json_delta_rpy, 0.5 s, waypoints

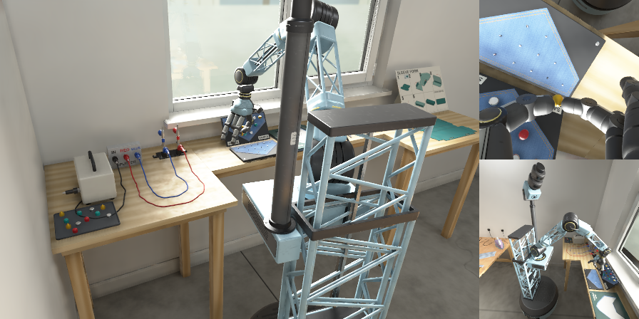R 729 47 90, -3 6 -100, -55 83 6, 8, tips 0 -18 158, 30 98 175, 0 13 160, -30 98 175. Base. Camera -785 579 773, 84 -29 -46, -31 -95 3

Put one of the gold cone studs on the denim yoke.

{"arm": {"position": {"x": -2.9, "y": 11.1, "z": -27.7}, "rotation": {"roll": 0.0, "pitch": -0.1, "yaw": 0.0}, "grip": 0.00, "thumb": {"thumb_x": 0.0, "thumb_y": 5.1, "thumb_z": -2.9}, "index": {"index_x": 0.0, "index_y": -0.1, "index_z": 0.1}, "middle": {"middle_x": 0.0, "middle_y": -7.2, "middle_z": -4.1}, "ring": {"ring_x": 0.0, "ring_y": -0.1, "ring_z": 0.1}}, "base": {"forward": 0.2, "left": 0.0, "turn_left": 0.0}}
